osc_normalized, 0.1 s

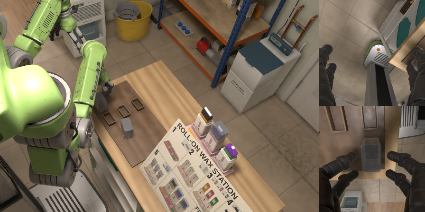R 376 97 102, 0 0 -100, -99 13 0, 51, tips 18 -33 147, 18 34 146, -18 33 146, -18 -33 147. L 392 348 195, 0 0 -100, 42 -91 0, 126, tips 18 74 147, 18 -74 147, -18 -74 147, -18 74 147. Base. Camera 14 -590 1133, 42 38 -82, 77 -63 10

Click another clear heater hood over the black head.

[0.000, -0.001, -0.014, 0.000, 0.000, 0.000, 0.20, 0.000, 0.000, 0.000, 0.000, 0.000, 0.000, 0.000, 0.000, 0.000, 0.000, 0.000, 0.000, 0.000, 0.000, 0.000, 0.000, 0.000, 0.000, -1.00, 0.000, 0.000, 0.000, 0.000, 0.000, 0.000, 0.000, 0.000, 0.000, 0.000, 0.000, 0.000, 0.000, 0.000, 0.000]
